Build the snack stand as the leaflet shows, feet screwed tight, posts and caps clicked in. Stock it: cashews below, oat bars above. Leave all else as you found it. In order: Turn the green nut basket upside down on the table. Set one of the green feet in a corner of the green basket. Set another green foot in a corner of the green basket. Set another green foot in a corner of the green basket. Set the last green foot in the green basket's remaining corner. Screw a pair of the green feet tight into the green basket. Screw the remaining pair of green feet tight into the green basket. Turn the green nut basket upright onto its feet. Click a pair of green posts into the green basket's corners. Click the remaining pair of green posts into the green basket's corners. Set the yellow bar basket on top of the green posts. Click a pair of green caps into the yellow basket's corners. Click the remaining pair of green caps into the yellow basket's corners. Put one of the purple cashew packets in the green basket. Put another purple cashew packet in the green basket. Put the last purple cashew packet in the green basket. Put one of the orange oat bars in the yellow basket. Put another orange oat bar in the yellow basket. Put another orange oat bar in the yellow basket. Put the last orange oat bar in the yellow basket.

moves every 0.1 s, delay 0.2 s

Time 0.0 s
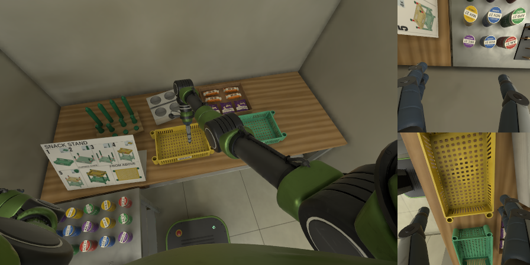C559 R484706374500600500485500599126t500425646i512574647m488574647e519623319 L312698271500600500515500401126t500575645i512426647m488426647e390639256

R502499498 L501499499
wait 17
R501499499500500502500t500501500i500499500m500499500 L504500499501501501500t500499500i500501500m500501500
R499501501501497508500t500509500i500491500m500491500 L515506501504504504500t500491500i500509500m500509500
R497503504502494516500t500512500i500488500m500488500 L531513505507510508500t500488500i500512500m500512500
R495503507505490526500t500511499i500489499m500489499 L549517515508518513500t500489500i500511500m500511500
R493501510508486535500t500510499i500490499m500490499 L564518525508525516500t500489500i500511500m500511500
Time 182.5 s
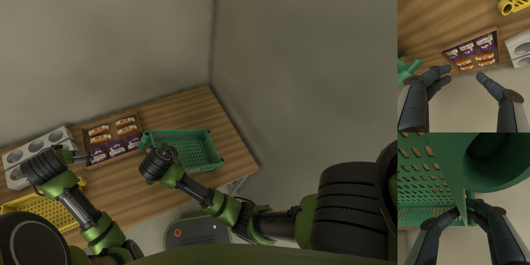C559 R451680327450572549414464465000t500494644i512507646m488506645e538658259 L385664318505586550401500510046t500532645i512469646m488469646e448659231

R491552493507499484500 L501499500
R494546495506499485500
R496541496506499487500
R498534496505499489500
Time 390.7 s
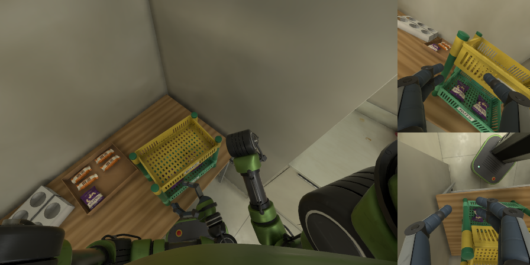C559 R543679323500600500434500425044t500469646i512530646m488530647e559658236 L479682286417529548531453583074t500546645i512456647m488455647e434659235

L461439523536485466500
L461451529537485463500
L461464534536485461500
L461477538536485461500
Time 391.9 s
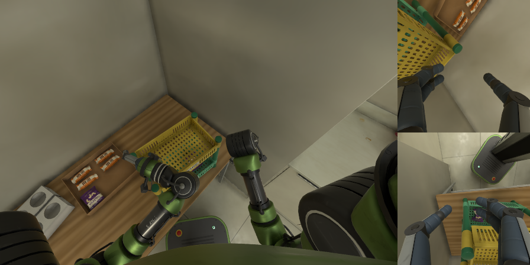C559 R543679323500600500434500425044t500469646i512530646m488530647e559658236 L440657316443557559421442481074t500546645i512456647m488455647e433658222

L434517505538469473500
L433517497538468475500
L433517491538467476500
L433518485539467477500
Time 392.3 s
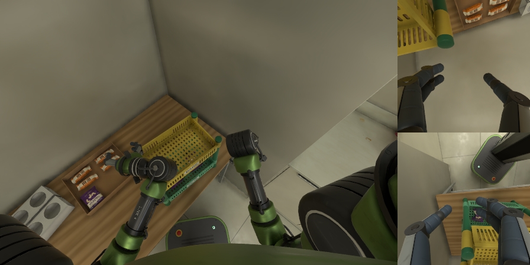C559 R543679323500600500434500425044t500469646i512530646m488530647e559658236 L420662321441550563422484439074t500546645i512456647m488455647e437658218

L435518480539466478500
L437519476539465479500
L440520472538465479500
L444522470537464478500
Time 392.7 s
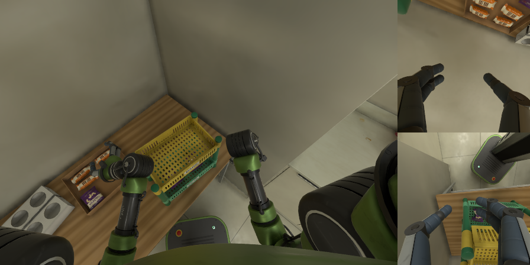C559 R543679323500600500434500425044t500469646i512530646m488530647e559658236 L399668316430540559450532419074t500546645i512456647m488455647e443657213

L449523469537465478500
L454524470536464477500
L458526470535464477500
L462529472534464475500
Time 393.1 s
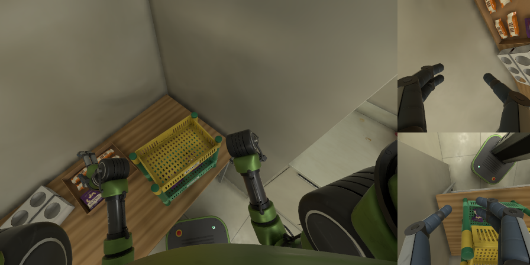C559 R543679323500600500434500425044t500469646i512530646m488530647e559658236 L380675307418536545493571430074t500546645i512456647m488455647e451656213

L467531474533465474500
L471534477532465473500
L476536480531465472500
L480539483530465470500
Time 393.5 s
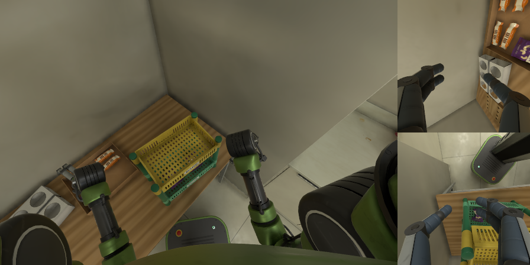C559 R543679323500600500434500425044t500469646i512530646m488530647e559658236 L368685298415546527537587468074t500546645i512456647m488455647e456657218

L483542487529466469500
L487545490528467467500
L490547493527467466500
L493550497526468464500
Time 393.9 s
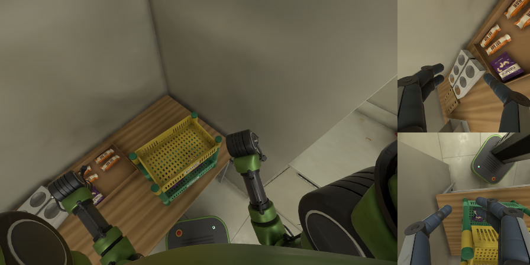C559 R543679323500600500434500425044t500469646i512530646m488530647e559658236 L362698292426565514567573516074t500546645i512456647m488455647e455658226

L495553500525469463500
L498555503524471463500
L500556505521474466500
L501550505516480473500
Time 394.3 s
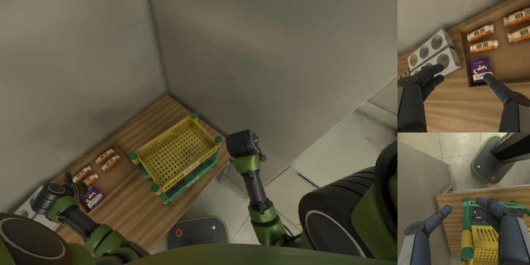C559 R543679323500600500434500425044t500469646i512530646m488530647e559658236 L360715291451586514575533558074t500546645i512455647m488455647e449659233

L502541503510488483500
L502528501
R501500499 L502516499
hold
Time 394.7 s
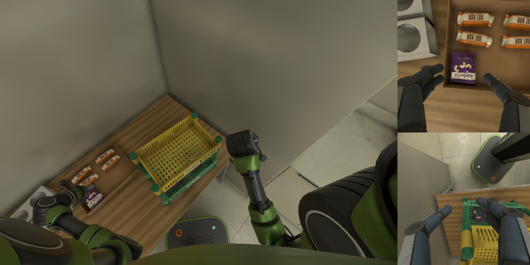C559 R543679323501600500434500425044t500469646i512530646m488530647e559658236 L361731293473594521565501576074t500546645i512455647m488455647e442660237

hold
hold
hold
hold
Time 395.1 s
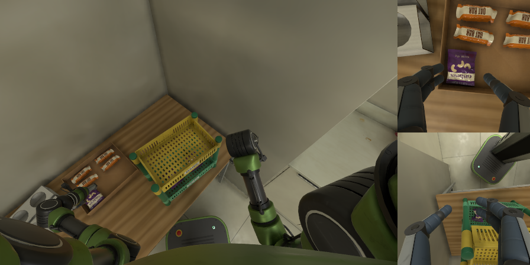C559 R543679323501600500434500425044t500469646i512530646m488530647e559658236 L361734293474594522565500576074t500546645i512455647m488455647e441660237

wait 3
L500507501
L499515503
L498526505500499500500
L497533506
L498536505
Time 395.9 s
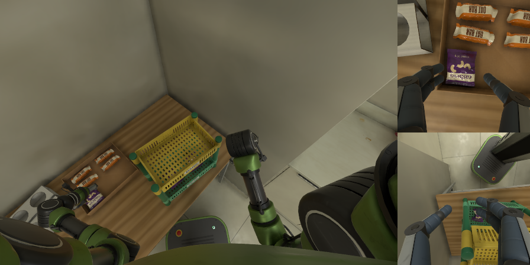C559 R543679323500600500434500425044t500469646i512530646m488530647e559658236 L361737294474594522565500576074t500546645i512455647m488455647e440660238

L498534503
L500529501
L500523500
L501514499
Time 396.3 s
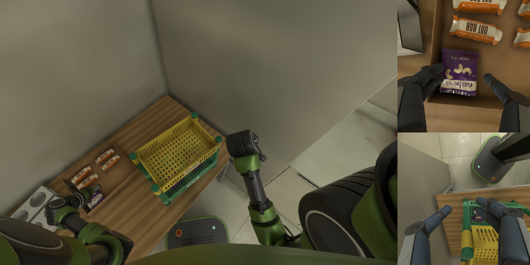C559 R543679323501600500434500425044t500469646i512530646m488530647e559658236 L360748296474594521564500577074t500546645i512455647m488455647e434659240

hold
L501503499501500500500
Lt500496500i500504500m500504500
Lt500488500i500512500m500512500
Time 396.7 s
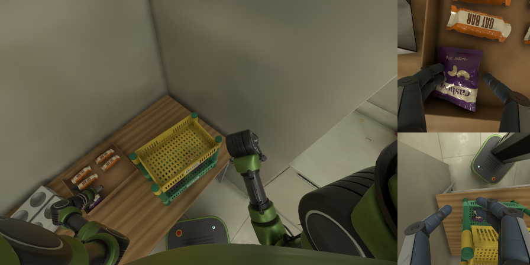C559 R543679323500600500434500425044t500469646i512530646m488530647e559658236 L359753296474594521564501577074t500546645i512455647m488455646e432659241

Lt500488500m500512500
Lt500488500i500512500m500512501
Lt500488500i500512500m500499501
Lt500489500i500513499m500498500
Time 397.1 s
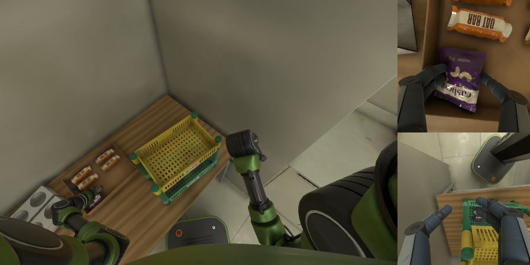C559 R543679323500600500434500425044t500469646i512530646m488530647e559658237 L359753296473594521564501577057t500536646i512464647m488460646e433659241

Lt500497499i500503499m500505500
Lt500496498i500505498m500510499
Lt500496499i500505499m500511500
L502497500t500496499
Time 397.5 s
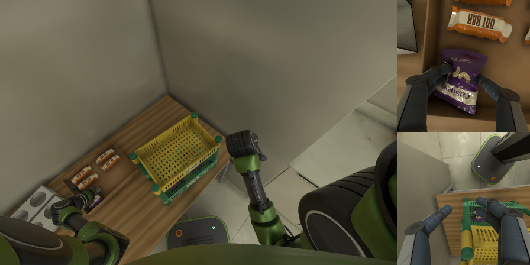C559 R543679323500600500434500425044t500469646i512530646m488530647e559658236 L359753296473594521564501577046t500527645i512470647m488459646e433659241

L502490500
L502480500t500497499i500504499m500506500
L500472499
L500472499t500497500m500504500
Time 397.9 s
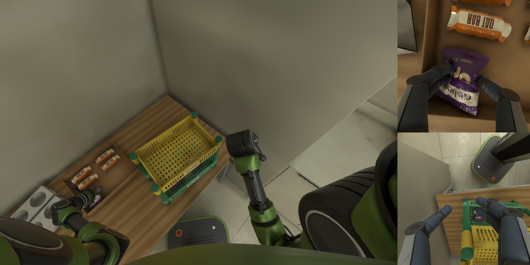C559 R543679323501600500434500425044t500469646i512530646m488530647e559658236 L360751296474594522564500577037t500524644i512474646m488467646e434659240

L501476498t500497500i500503500
L501484499t500497500m500504500
Lt500496499i500504499m500504499
Li500504499
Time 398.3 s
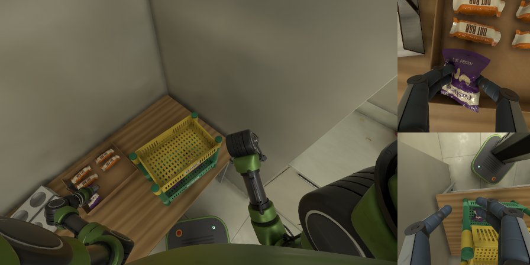C559 R543679323501600500434500425044t500469646i512530646m488530647e559658236 L360743296474594522564500577033t500523644i512475646m488470647e437659239

Lm500504499
Lt500497500
hold
Li500503500
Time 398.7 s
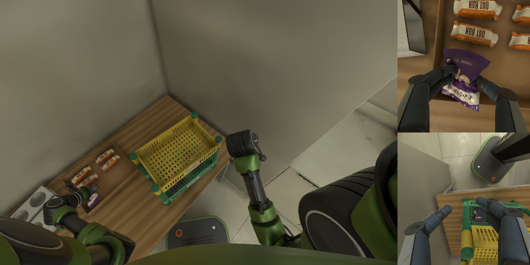C559 R543679323501600500434500425044t500469646i512530646m488530647e559658236 L360742296474594522564500577030t500521644i512477646m488472646e438659238

Lt500497500m500503500
Li500504500
Lt500497499m500504499
L501498502499502502500t500497499i500504499m500504499
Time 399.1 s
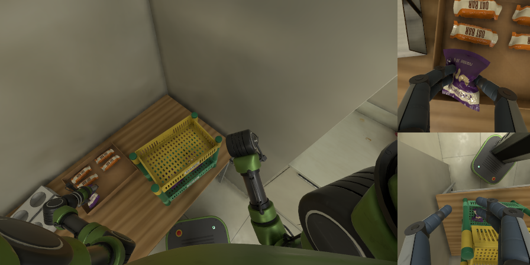C559 R543679323501600500434500425044t500469646i512530646m488530647e559658236 L360742296474594522564500577028t500520645i512478646m488473646e438659238

L502493511497510506500m500503500
L504486521495521512500t500499500i500502499m500501500
L507479532493533518500i500501500
L509473538491542521500t500500501
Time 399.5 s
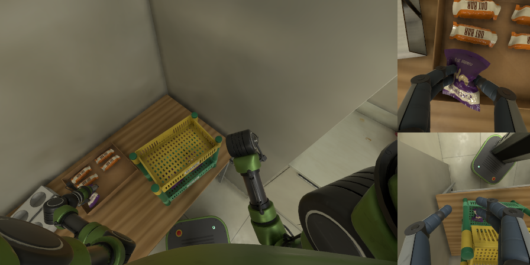C559 R543679323501600500434500425044t500469646i512530646m488530647e559658236 L360741298472593522568503573025t500519644i512479646m488474646e438659239

L512469540490547523500
L514467538491549523500i500501500m500501500
L517466533492550522500
L519465528492551521500
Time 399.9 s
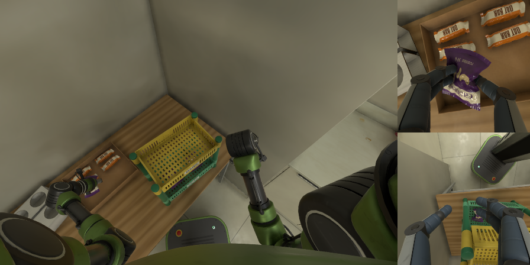C559 R543679323501600500434500425044t500469646i512530646m488530647e559658236 L362733310462588528589528535027t500520645i512479647m488473646e437659240

L522465522492552520500
L525465517492552519500
L527466512493553518500
L530467507493553517500
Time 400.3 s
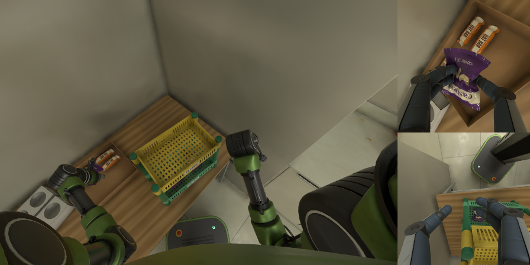C559 R543679323501600500434500425044t500469646i512530646m488530647e559658236 L368722319462582542585550480027t500520646i512479647m488473646e438659241

L532469502493553516500
L534471497492553515500
L536473491492554514500
L538475486491554514500
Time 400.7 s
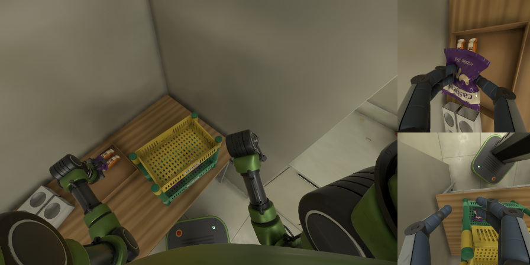C559 R543679323501600500434500425044t500469646i512530646m488530647e559658236 L378711322475580555548559435027t500520646i512479647m488473646e441660238

L540477481491554514500
L542480476491554513500
L543483471490554513500
L543486467490554513500
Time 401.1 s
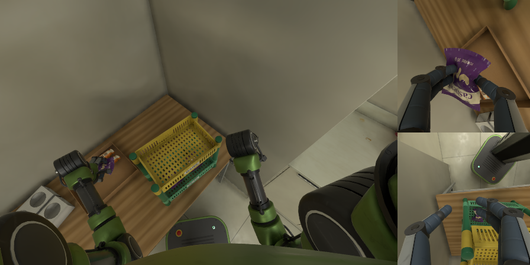C559 R543679323501600500434500425044t500469646i512530646m488530647e559658236 L390704318496583556493555417027t500520646i512479647m488473646e446660233

L544489463489554513500
L544491460489554513500
L544494457488554513500
L544497455488554514500
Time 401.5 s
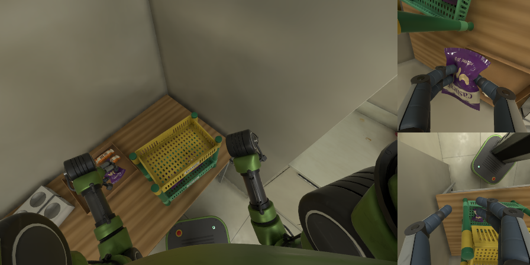C559 R543679323501600500434500425044t500469646i512530646m488530647e559658236 L405699308513590542439541432027t500520646i512479647m488473646e452658222

L544500453488553515500
L544503452488553516500
L544506451488552516500
L542509453488551517500
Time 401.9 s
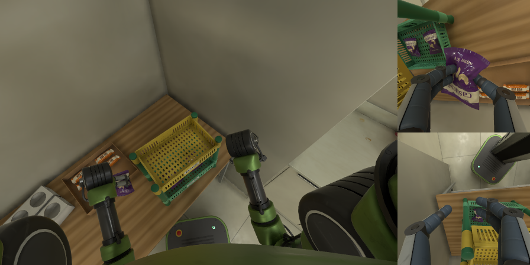C559 R543679323500600500434500425044t500469646i512530646m488530647e559658236 L419699294517597519406522475027t500520646i512479647m488473646e453653204

L538510458489547516500
L535511463490543516500
L532511468491539515500
L530512473492536515500
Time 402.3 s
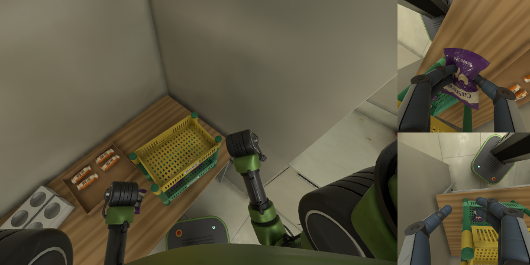C559 R542679323500600500434500425044t500469646i512530646m488530647e558658237 L432702279504600500404504528027t500520646i512479647m488473646e435646188

L529512476493534515500
L530513478493534515500
L532513480494534516500
L534514482494535517500
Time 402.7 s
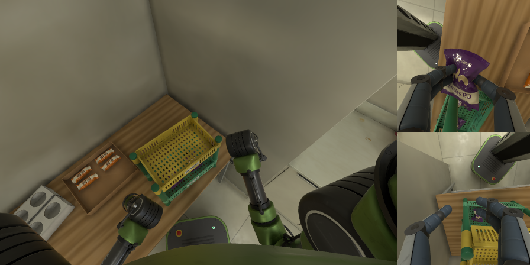C559 R543679323501600500434500425044t500469646i512530646m488530647e559658237 L442705270484599493423493564027t500520646i512479647m488473646e409644198

L539516486494538521500
L545518489494541524500
L552520495495544528500
L556520502496545530500
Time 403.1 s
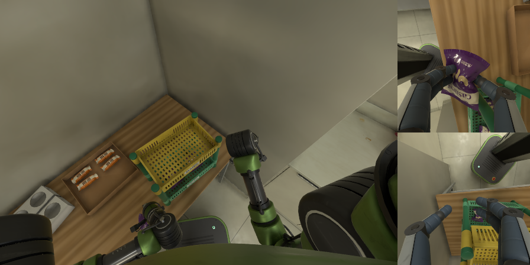C559 R543679323501600500434500425044t500469646i512530646m488530647e559658237 L452710265462592497457485589027t500520646i512479647m488473646e403650223

L561519512498545531500
L564517522500545532500
L567514532502543532500
L567511541504540531500
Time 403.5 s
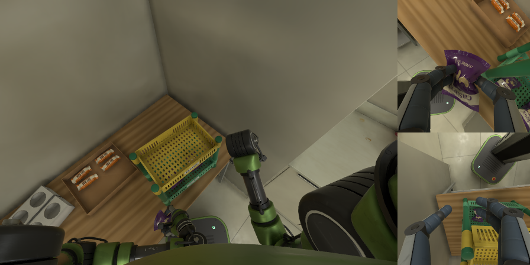C559 R543679323501600500434500425044t500469646i512530646m488530647e559658236 L469717267437575519510484598027t500520646i512479647m488473646e422657235

L566508549506537529500
L564505554508534526500
L556502552508529522500
L547501546507523518500
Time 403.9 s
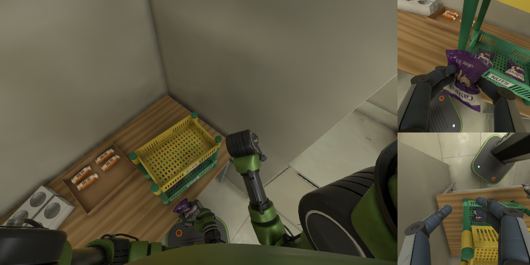C559 R542679323500600500434500425044t500469646i512530646m488530647e558658237 L490720282430550551555492583027t500520646i512479647m488473646e442660236

L532500533505516512500
L517500519
hold
hold
